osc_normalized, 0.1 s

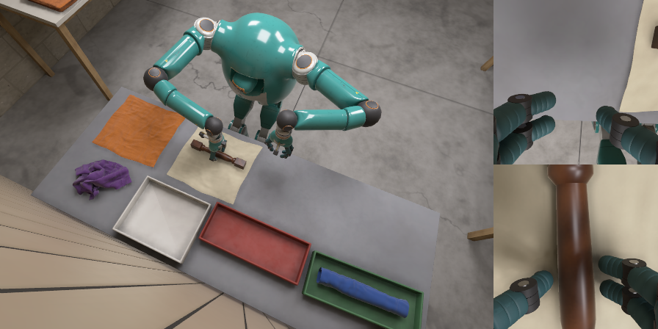R 467 -5 26, 0 -1 -100, -100 0 0, 39, tips 0 -28 145, 12 27 147, -12 28 147. L 400 256 140, 0 -1 -100, -1 -100 1, 34, tips 0 26 145, 12 -25 146, -12 -25 146. Base. Camera 929 320 1116, -39 -15 -91, -40 91 2

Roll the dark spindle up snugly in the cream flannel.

[0.000, 0.000, 0.000, 0.000, 0.000, 0.000, 0.28, 0.000, 0.000, 0.000, 0.000, 0.000, 0.000, 0.000, 0.000, 0.000, 0.000, 0.000, 0.000, 0.000, 0.000, 0.000, 0.46, 0.000, 0.000, 0.000, 0.000, 0.000, 0.000, 0.000, 0.000, 0.000, 0.000, 0.000, 0.000]
